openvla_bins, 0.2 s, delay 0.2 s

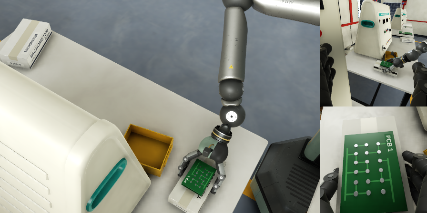R 121 230 1064, -42 88 23, -83 -47 29, 94, tips 0 -59 145, 23 53 147, 0 53 147, -23 53 147. L 539 204 662, -98 -12 14, 18 -79 59, 126, tips 0 76 145, 23 -74 147, 0 -74 147, -23 -74 147. Camera 1755, 3 -58 -81

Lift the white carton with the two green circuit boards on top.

130 112 117 127 141 146 161 128 128 128 128 128 128 128 128 128 128 128 128 128 128 128 128 128 128 255 128 128 128 128 128 128 128 128 128 128 128 128
